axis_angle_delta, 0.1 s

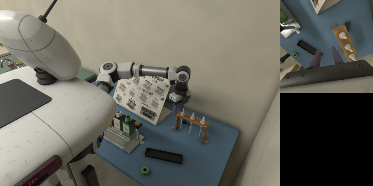R 704 -177 205, -1 1 -100, 95 -31 -1, 36. Base. Camera -49 -482 852, 67 49 -56, 59 -81 -1

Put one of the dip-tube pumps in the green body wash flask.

position: 3.1 -4.7 0.1; rotation: -0.35 -0.93 -0.11 0.5
base: 0.0 0.0 0.0
